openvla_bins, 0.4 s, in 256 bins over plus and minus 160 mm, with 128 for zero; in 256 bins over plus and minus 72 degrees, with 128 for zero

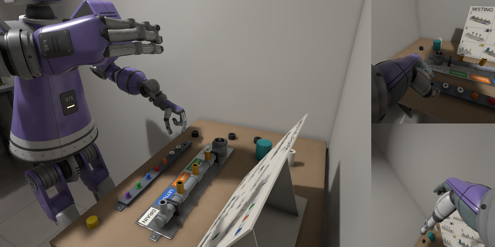R -99 -137 404, 52 -15 84, 83 -13 -54, 96, tips 15 -12 123, 21 106 124, 4 106 125, -13 107 122. L -37 29 966, 7 98 -18, -100 7 -3, 20, tips 15 -23 124, 15 -72 126, 6 -44 74, -10 -40 66. Base. Camera 1356, -4 -91 -42

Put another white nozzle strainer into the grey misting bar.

128 128 128 128 128 128 255 128 128 128 128 128 128 128 128 128 128 128 128 128 136 128 128 130 129 53 128 128 128 128 128 128 128 128 128 128 128 128 128 128 128
